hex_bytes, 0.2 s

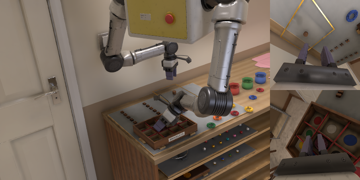R 22 810 1277, -71 70 -2, 24 28 93, 18. L 127 715 1637, 0 100 0, -45 0 -89, 40. Base. Camera 864, -5 43 90, 99 11 0

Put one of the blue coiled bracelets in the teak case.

8D57D46F68037ED7DFCDF80080080080080080092F800800800
